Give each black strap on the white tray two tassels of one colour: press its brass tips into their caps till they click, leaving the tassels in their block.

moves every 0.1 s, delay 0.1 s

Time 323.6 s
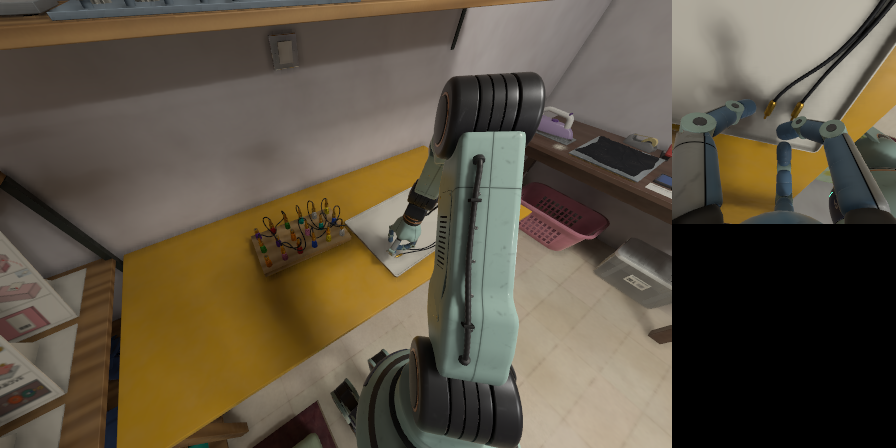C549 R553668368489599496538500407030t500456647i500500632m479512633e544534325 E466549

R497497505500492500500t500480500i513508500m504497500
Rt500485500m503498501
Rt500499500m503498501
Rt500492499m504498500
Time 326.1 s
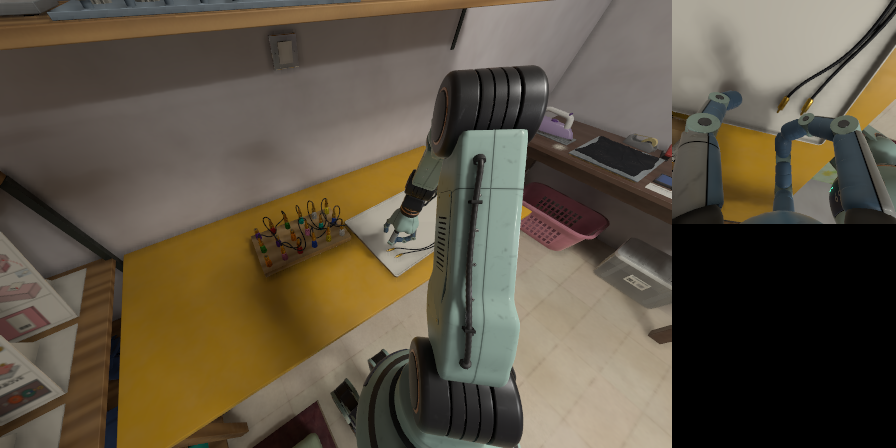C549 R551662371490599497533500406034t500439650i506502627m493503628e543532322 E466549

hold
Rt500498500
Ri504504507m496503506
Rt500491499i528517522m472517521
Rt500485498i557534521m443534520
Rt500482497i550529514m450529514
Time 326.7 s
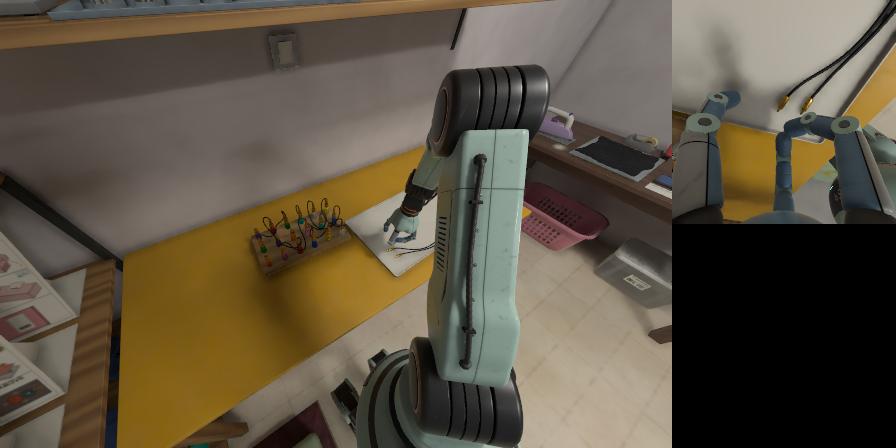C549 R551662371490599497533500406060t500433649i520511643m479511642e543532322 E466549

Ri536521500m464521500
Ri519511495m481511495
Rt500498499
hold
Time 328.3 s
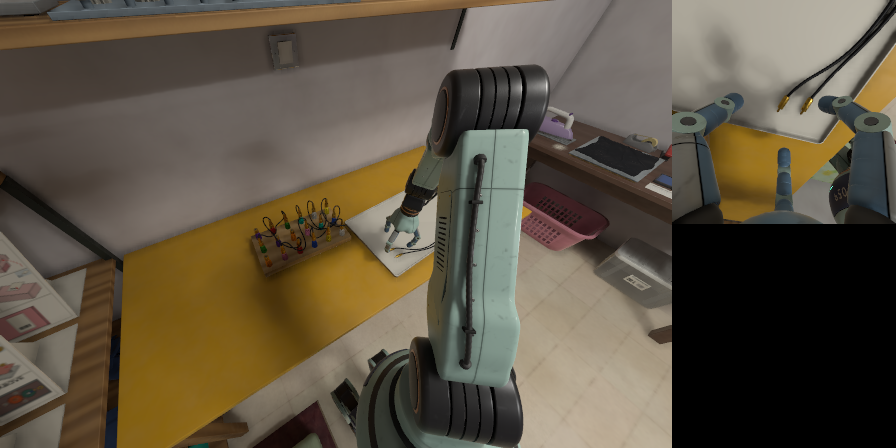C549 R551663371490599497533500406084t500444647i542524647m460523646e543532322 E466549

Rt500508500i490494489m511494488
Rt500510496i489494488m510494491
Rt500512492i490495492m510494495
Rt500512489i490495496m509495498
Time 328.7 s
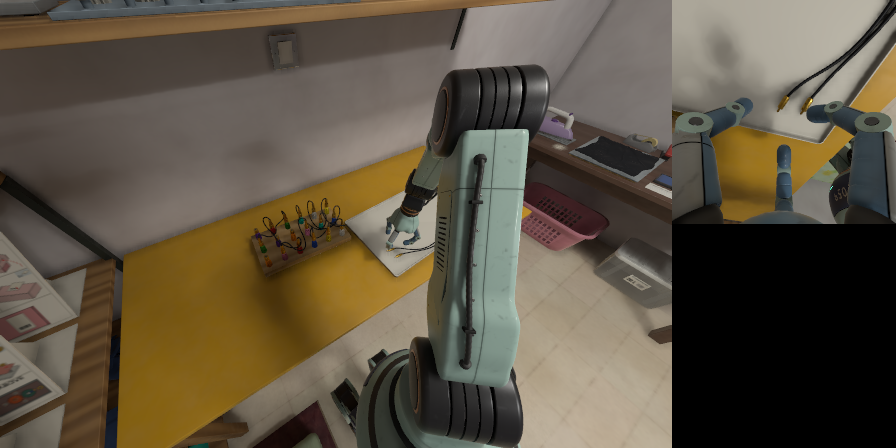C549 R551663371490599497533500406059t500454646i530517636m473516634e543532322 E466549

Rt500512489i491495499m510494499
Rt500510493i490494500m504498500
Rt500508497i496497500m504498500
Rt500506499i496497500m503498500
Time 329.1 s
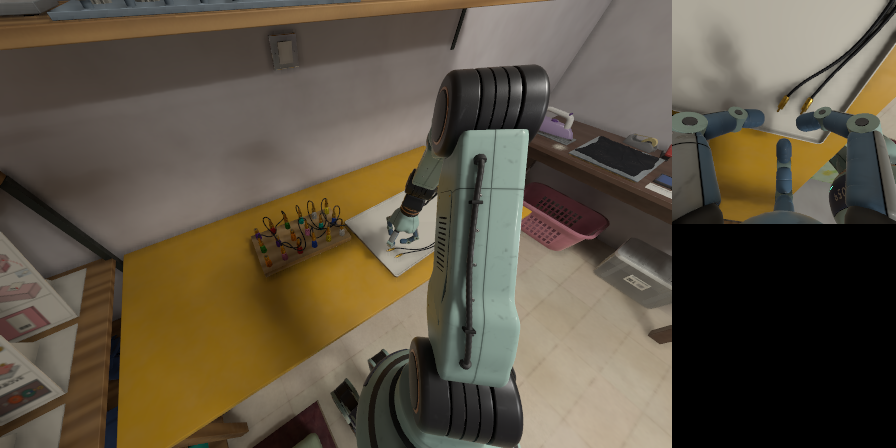C549 R551663371490599497533500406030t500471633i517510633m483510632e543532322 E466549

Rt500505500
Rt500504500
Rt500507500
hold
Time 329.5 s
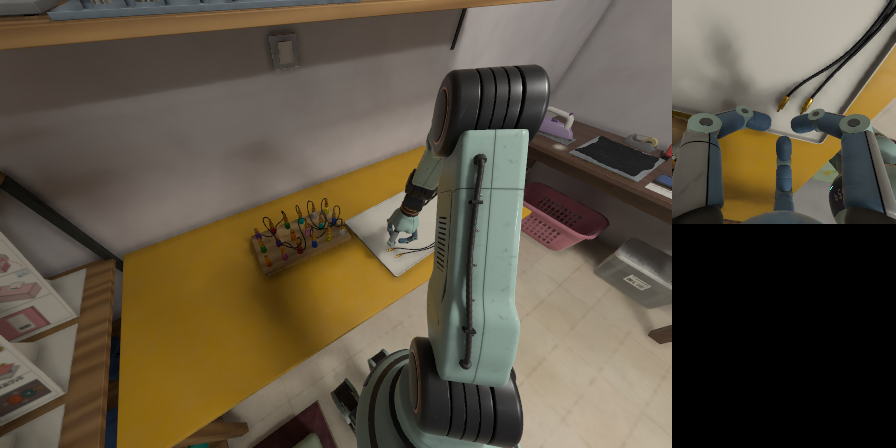C549 R551663371490599497533500406022t500477633i515508633m485508632e543532322 E466549

Rt500505500
Rt500501499i497498498m503499499
Rt500501500i499500500m500500501
Rt500501500
Ri501501501m499501501
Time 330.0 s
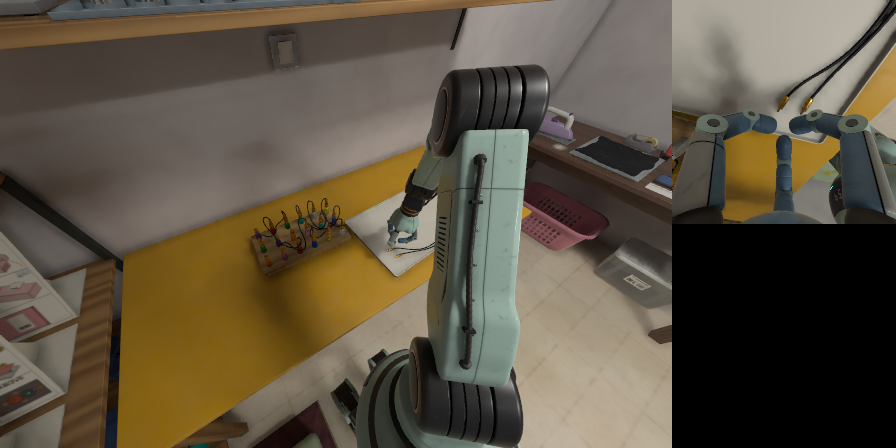C549 R551663371490599497533500406017t500484632i514508633m486508633e543532322 E466549

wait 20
R500501500
R500503500
R500504500
R500504501
R500504501
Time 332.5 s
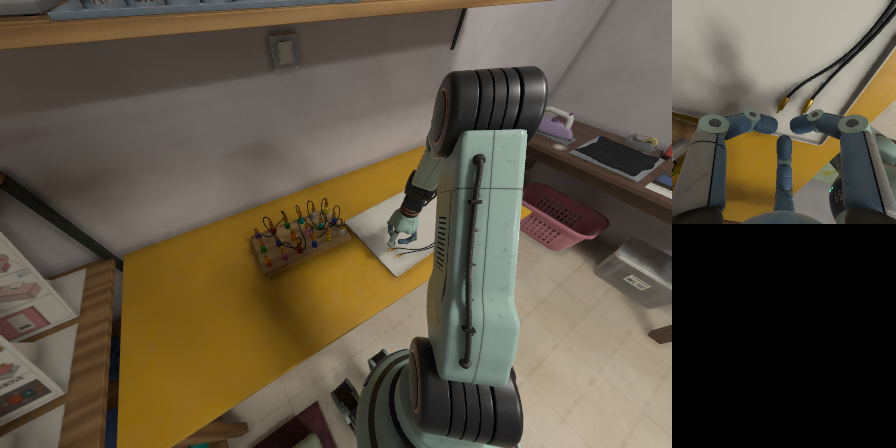C549 R551664371490599496533500406017t500484632i514508633m486508633e543533323 E466549

R500504500
R500505500
R500505500
R500504500
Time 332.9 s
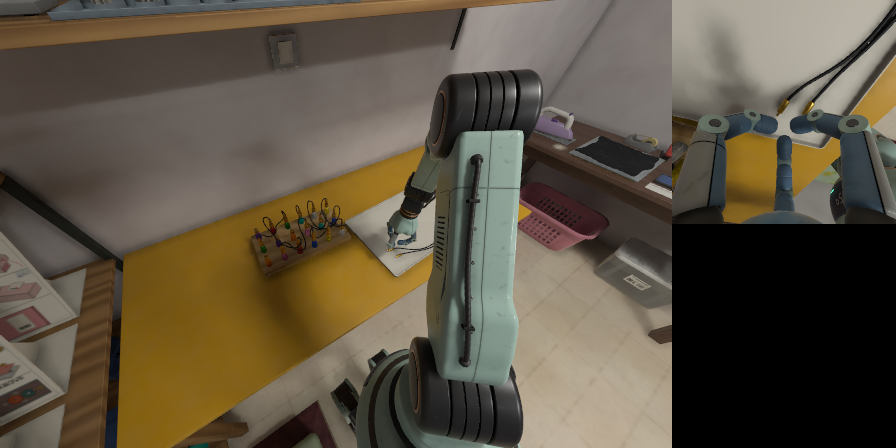C549 R551666371490599497533500406017t500484632i514508633m486508633e544533324 E466549

R500504500
R500505500
R500504500
R500504500
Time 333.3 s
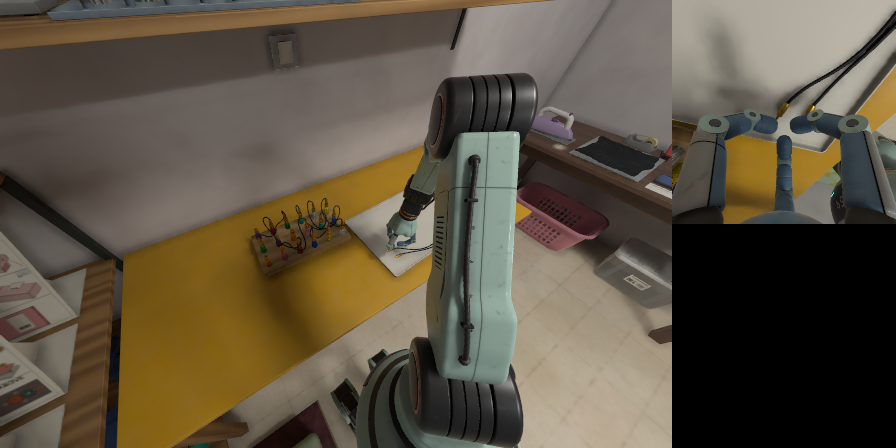C549 R551668371490599497533500406017t500484632i514508633m486508633e544535325 E466549

R500504500
R500505500
R500505500
hold
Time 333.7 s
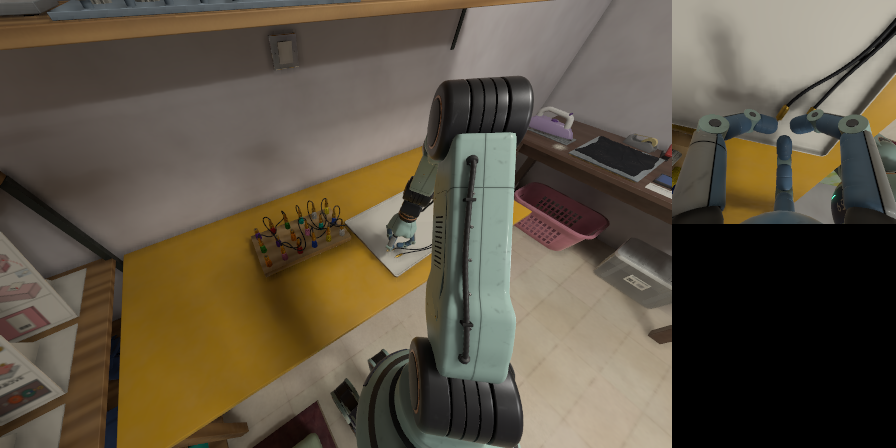C549 R551670371490599497533500406017t500484632i514508633m486508633e544536326 E466549

hold
R500509500499499501500
R500518499
R500518500
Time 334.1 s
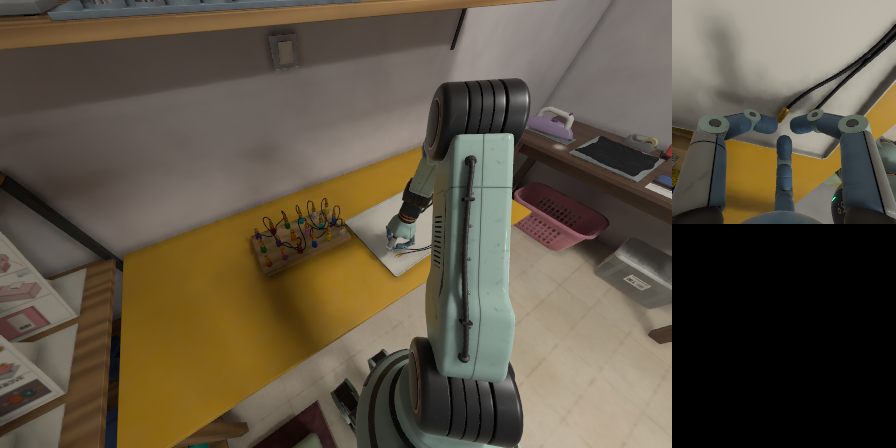C549 R551672371489599496534500406017t500484632i514508633m486508633e544537328 E466549

R500512500
R500508499
R500505500
hold
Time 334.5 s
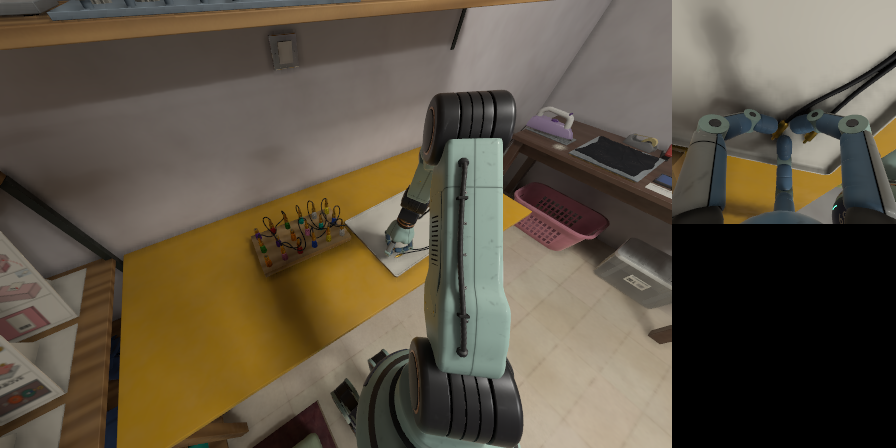C549 R551678371489599496534500406016t500484632i513508632m486508633e545541331 E466549

hold
Ri502500501
Ri502500502
Rt500505500i498498501m505497499
R500502500i497498501
Rt500505500i497498501m504497500
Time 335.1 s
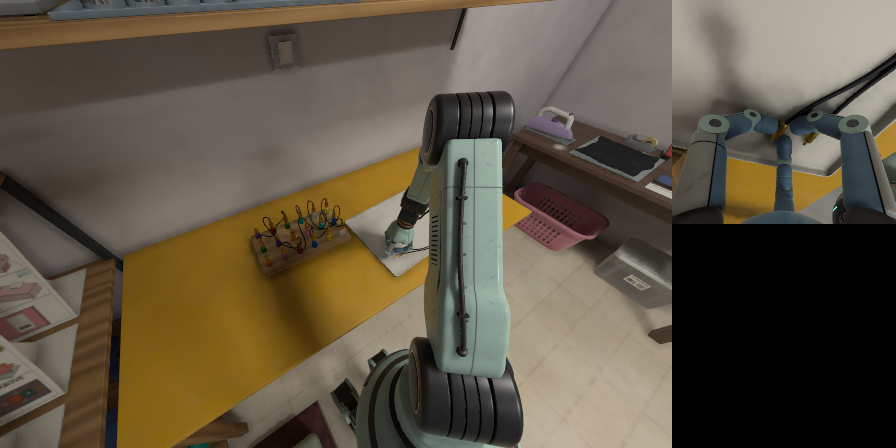C549 R551678371489599496534500406015t500485632i513508632m487508633e545541331 E466549

R499502499t500499500i497498501m499500500
Rt500503498i497498498m504497497
Ri496497497m505496496
Rt500504498i497498498
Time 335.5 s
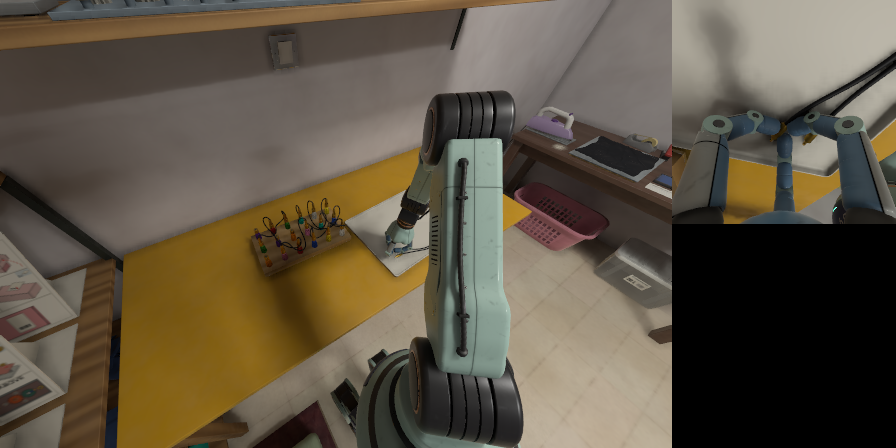C549 R551678371489599496534500406010t500486633i510507632m489507633e545541331 E466549

Rt500504498
R500502500t500505498i497497498m504496497
hold
Rt500505498i496496497m505495496
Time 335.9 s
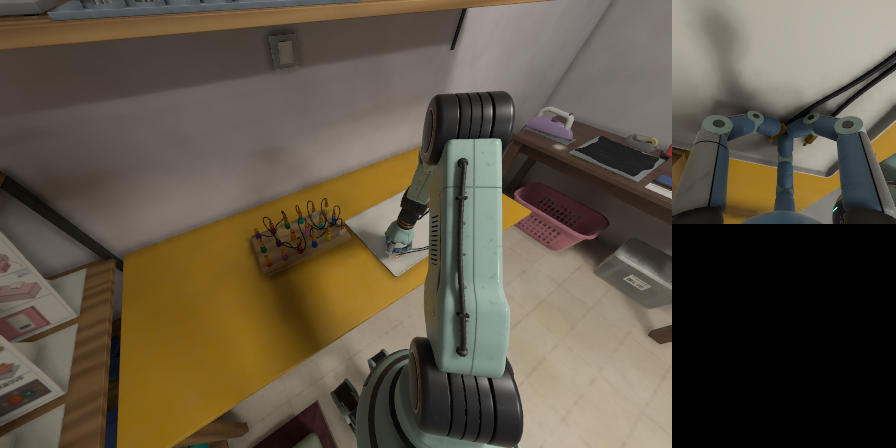C549 R551678371489599496534500406007t500487632i509507631m492507632e545542331 E466549

hold
Rt500506497i494495496m506494495
R500498500
R497489499t500507496i493494495m507493494
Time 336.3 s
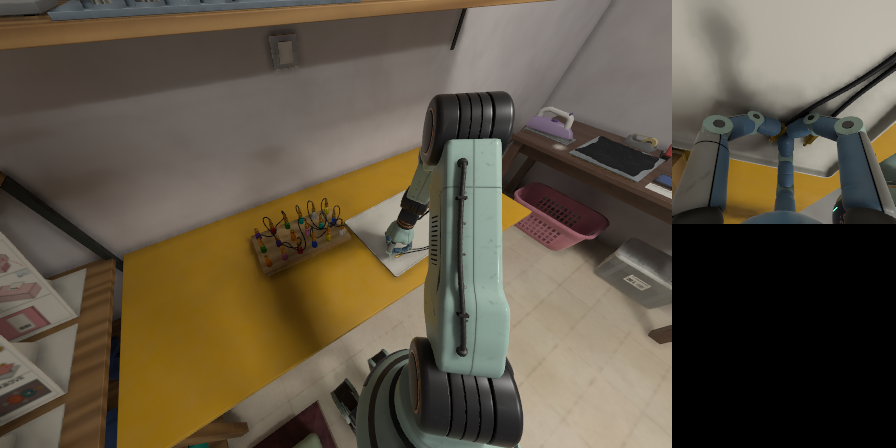C549 R551678371489599496534500406007t500487632i509507631m493507631e545542331 E466549

R493479497
R486470493502498500500t500509495i492493493m508493492
R479464490504495500500i491493493m508492492
R470461485504493500500t500510495m508492492
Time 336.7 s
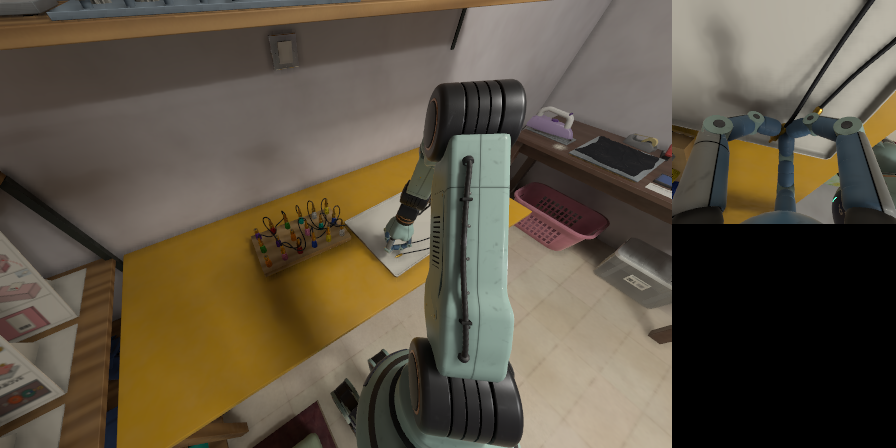C549 R548670370489599497535501406006t500488632i509507631m494507631e542535325 E466549

R462460482505491501500t500510494i490492492m509491491
R457460481507489501500t500511494i489492491m510491490
R454461479507487501500t500511493i488491490m511490489
R453464477508485502500i487491489
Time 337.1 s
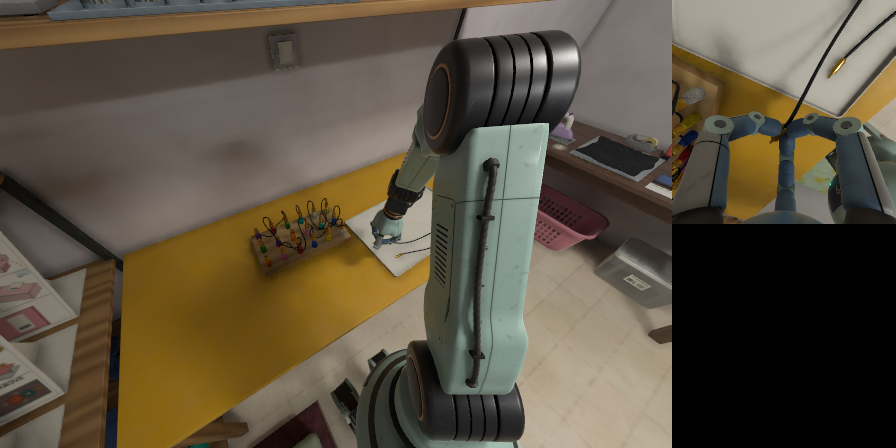C549 R530650362489599506549511414005t500489632i509507631m494507631e532518302 E466549

R454466476509484502500t500512492m512489488
R454468474509484502500i486490488
R454470470510483503500t500513492i485490487m513488487
R454472466511481504500
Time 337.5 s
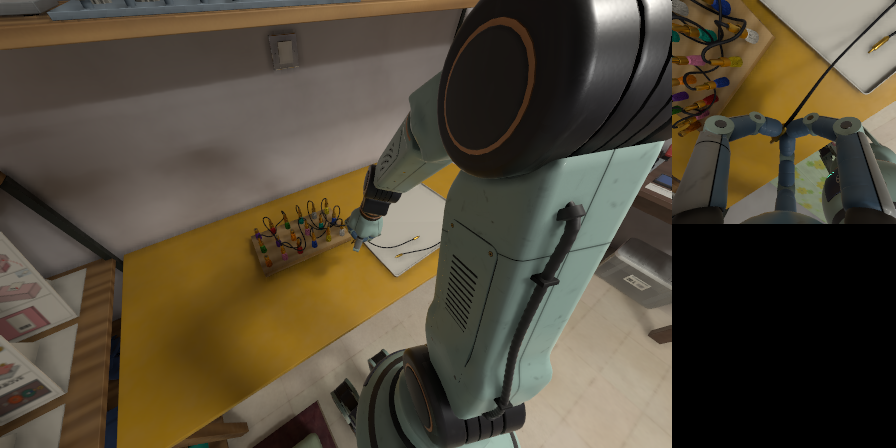C549 R509635351484597517568523430005t500489632i509507632m495507631e531510279 E466549

R455475465512479505500
R453479470513479505500
R449481475513478505500
R445484479512477506500
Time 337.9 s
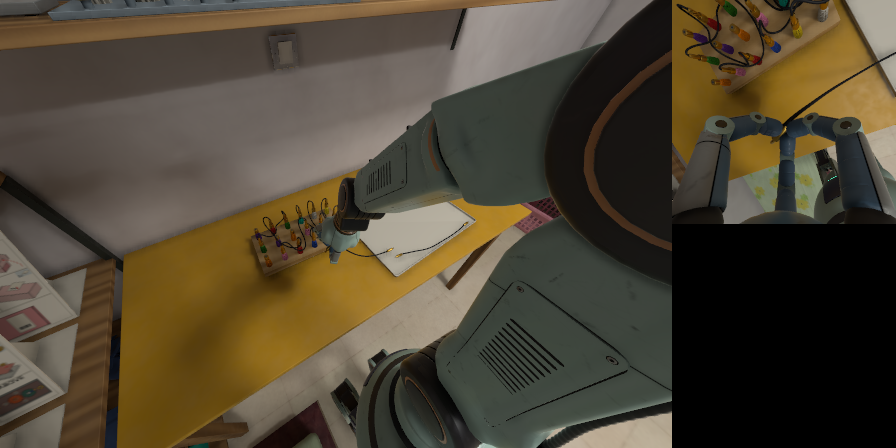C549 R491626339474592528582537456005t500489632i509507632m495508632e536508266 E466549

R443486480512478506500
R442488478513478506500
R443490475513479506500
R446491473512480506500
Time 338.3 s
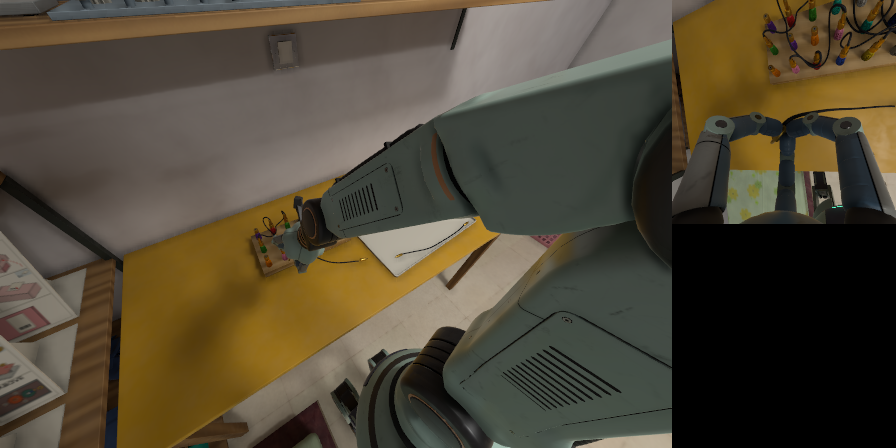C549 R464619329455583534587548497005t500489632i509507632m495508632e538508266 E466549

R451492472511482506500
R457492473511484506500
R463494477511487505500
R469497489512490504500
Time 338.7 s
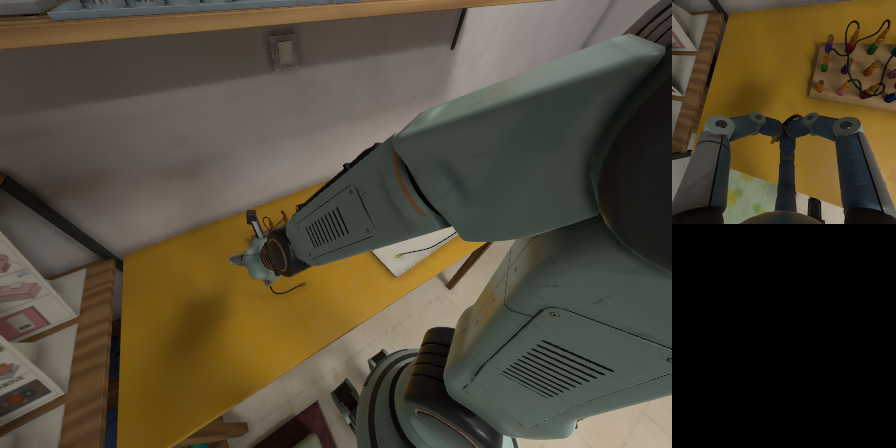C549 R446617320442574534582552525005t500489632i509507632m495508632e536508269 E466549

R476501505515493504500
R486506528520498503500
R496510547525502502500
R505513556528504499500
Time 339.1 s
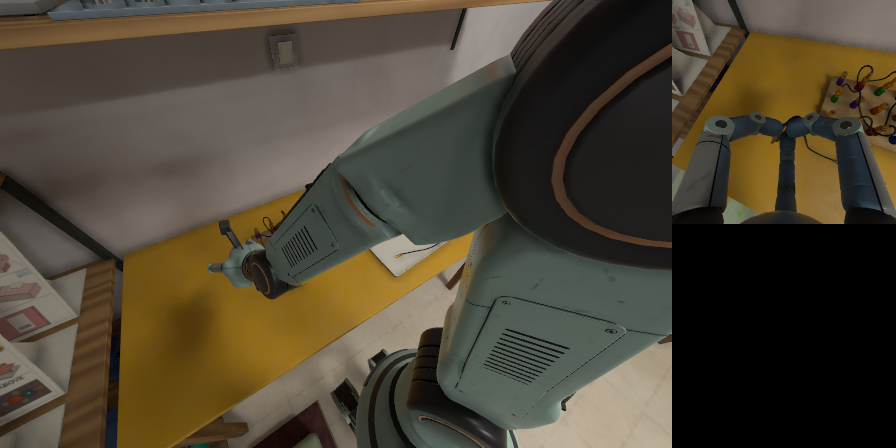C549 R436617325436560548577545546005t500489632i509507632m495508632e522511277 E466549

R512515558530505497500
R520518554532506494500
R523520550532507492500
R515522552529508492500
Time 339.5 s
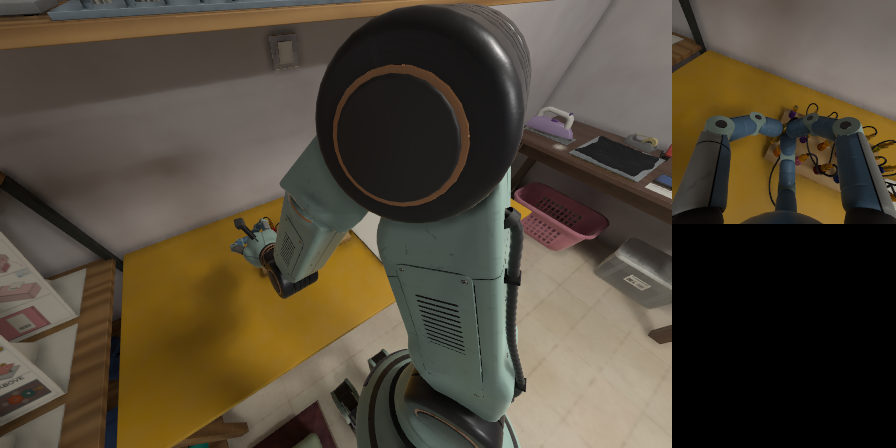C549 R442623350443536574582516555004t500489632i508507632m496508631e503522291 E466549

R504524552524507494500
R500525544518506496500
R499524534512505498500
R500523523507503499500
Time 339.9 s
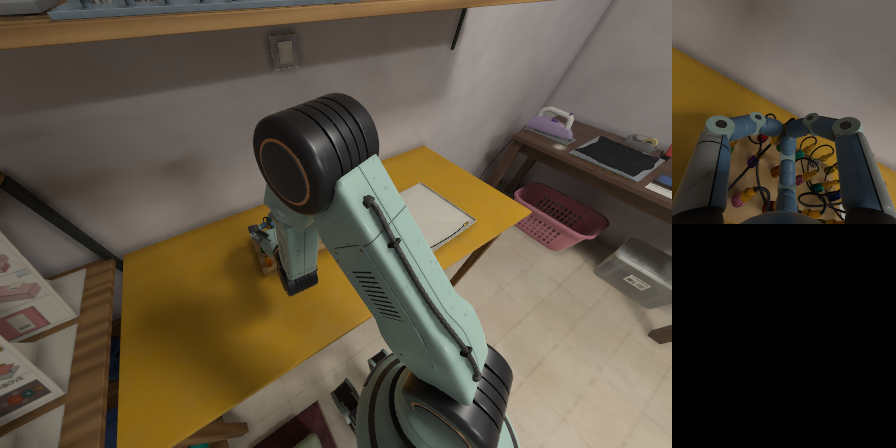C549 R445633370453515587587493549004t500489632i508507632m496508631e489540308 E466549

R501521513
R501513506i487490488m510489488
Rt500509494i490492491m508490491
hold
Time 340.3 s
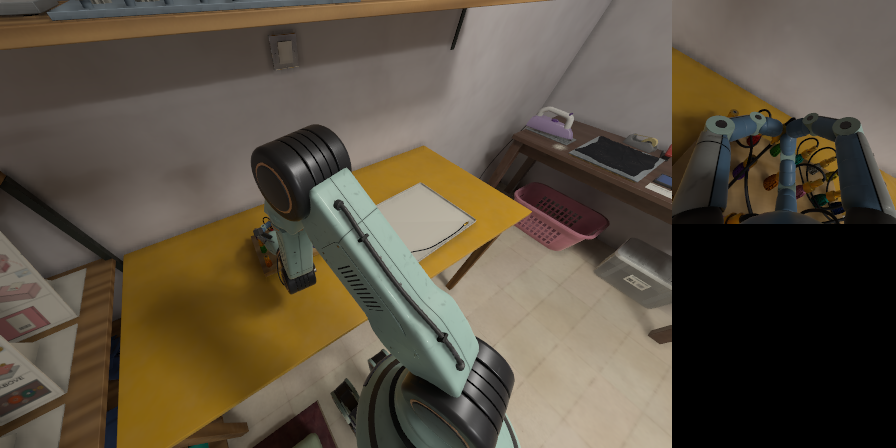C549 R445639375454512588588491547004t500489632i508507632m496508631e486546312 E466549

hold
hold
hold
hold
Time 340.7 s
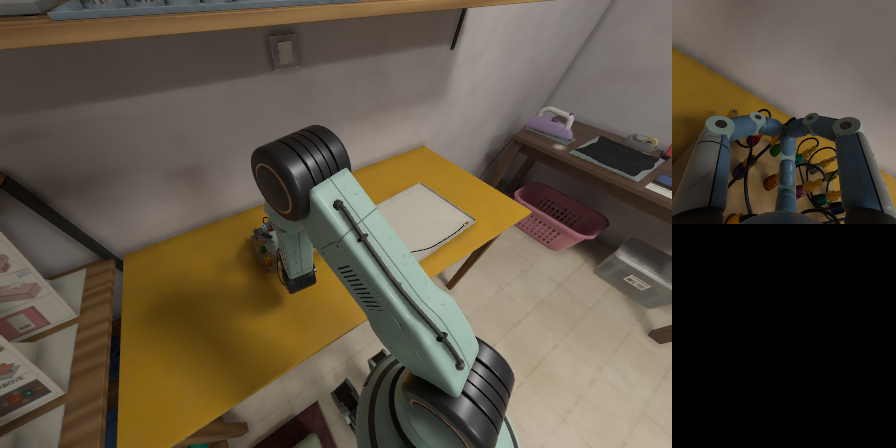C549 R445639375454512588588490547004t500489632i508507632m496508631e486546312 E466549

R500501500
R499506499502501505500
R499512498505501509500
R499517498504501507500t500510494i489491491
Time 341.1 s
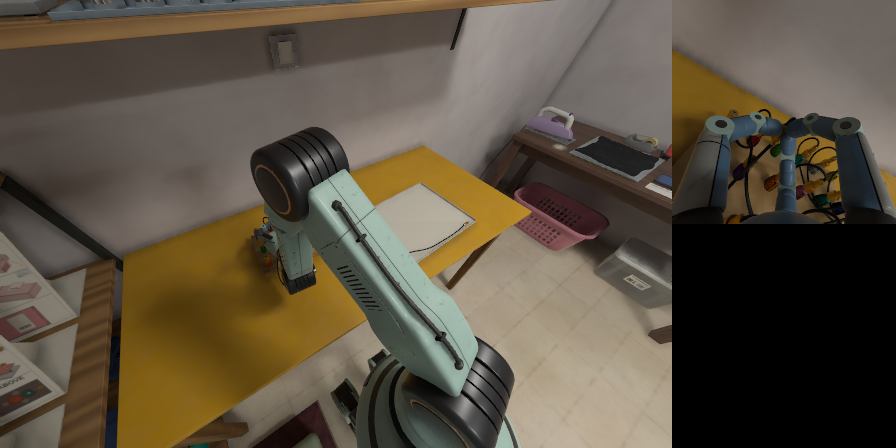C549 R444641375455508589589494546004t500489632i508507632m496508631e483552314 E466549

R500519499i490492491
R500516500
R500510500
R500505500
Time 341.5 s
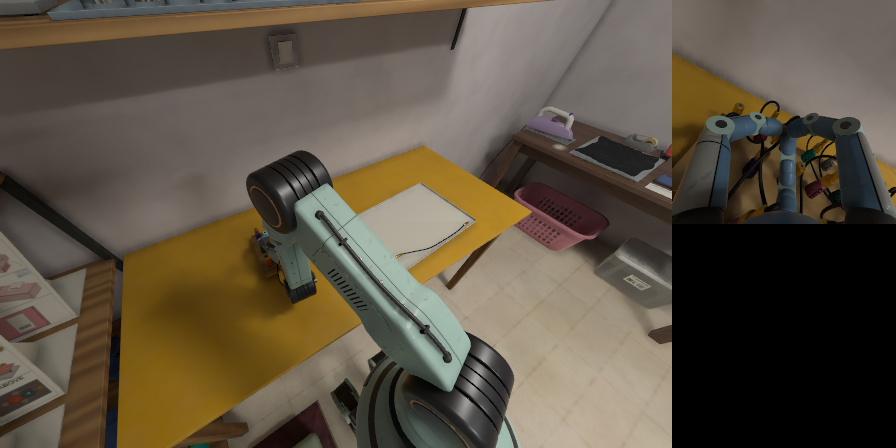C549 R444647375455504589589496545004t500489632i508507632m496508631e480559316 E466549

hold
R500501500
hold
hold
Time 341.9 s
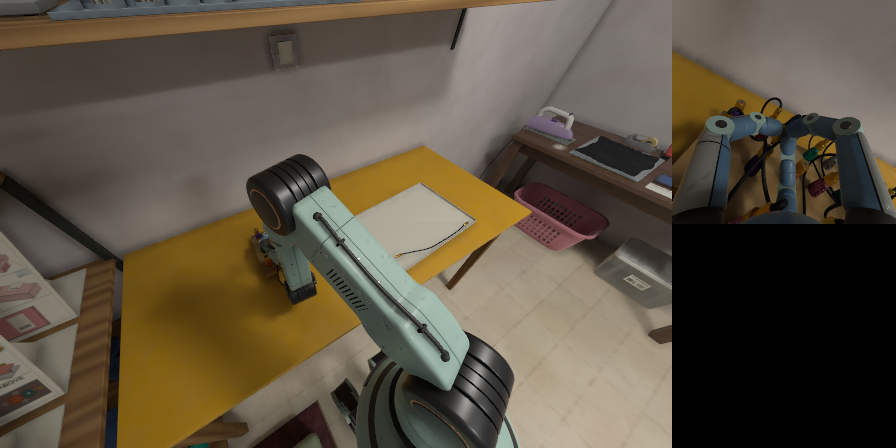C549 R444649375455504589589496545004t500489632i508507632m496508631e479560317 E466549

R499501500500499499500
R498503500
R499504500
R500504500
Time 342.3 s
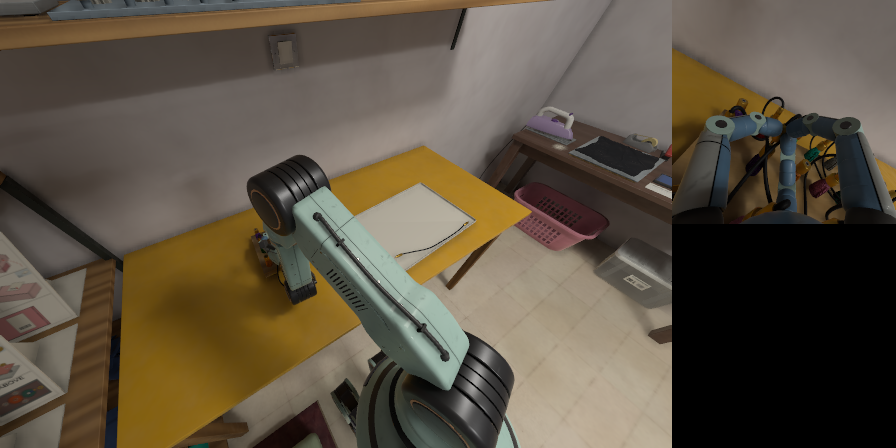C549 R444650375454504589589495546004t500489632i508507632m496508631e479561317 E466549

R503502500
R506501500
R507500500
R507500500
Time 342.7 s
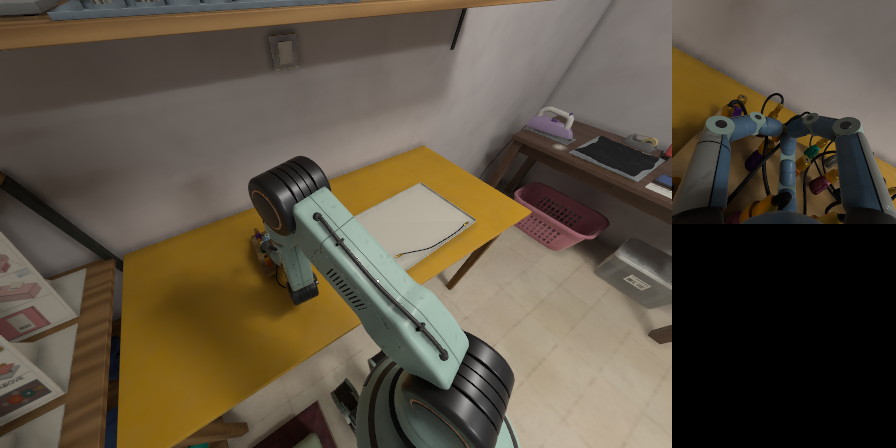C549 R446651375454504589589496546004t500489632i508507632m496508631e480561318 E466549

hold
hold
R497498501
R495497500
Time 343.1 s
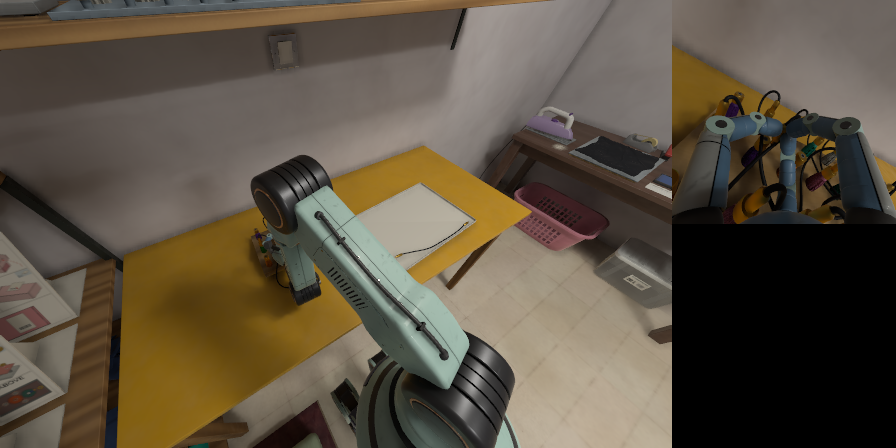C549 R446650375454504589589496546004t500489632i508507632m496508631e480561318 E466549

R495497500
R496497500
hold
R499499500
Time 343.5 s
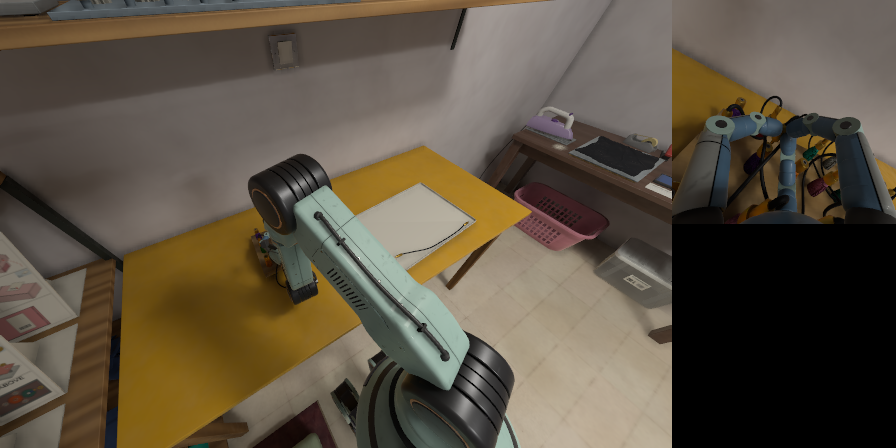C549 R445649375454504589589496546004t500489632i508507632m496508631e480560317 E466549

hold
R500500500
hold
R500503500
R500506500
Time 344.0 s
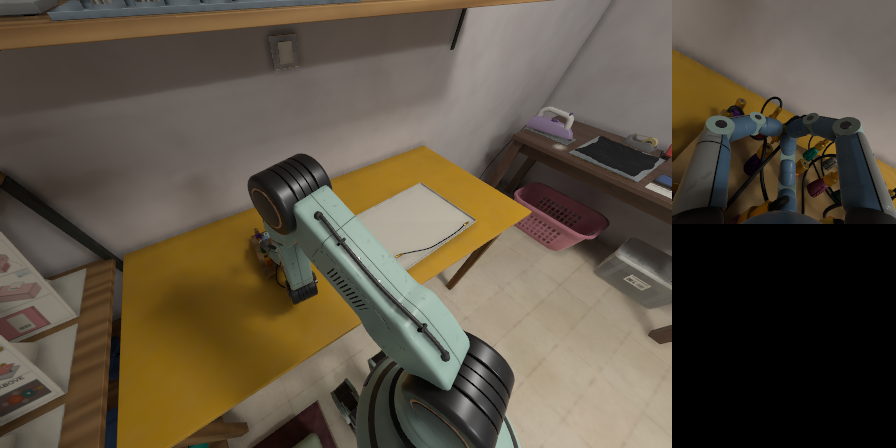C549 R445650375454504589589496546004t500489632i508507632m496508631e480560317 E466549

R500506501
R500505502
R500505501
R500505500499500501500
